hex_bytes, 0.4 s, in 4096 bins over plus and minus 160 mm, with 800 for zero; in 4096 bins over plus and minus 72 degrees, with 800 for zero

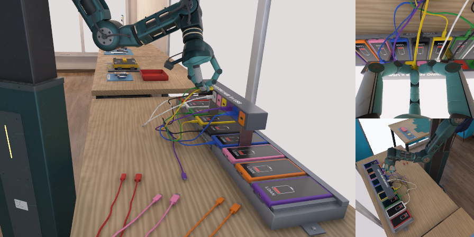R 107 215 827, 39 92 8, 27 -20 94, 7, tips 0 -17 137, 15 9 137, 1 -1 131. Base. Camera 412, 2 36 93, 100 -4 0

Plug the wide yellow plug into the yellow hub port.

6B48F38E47FA8147DCFFF80080080080680D806800800800800800800
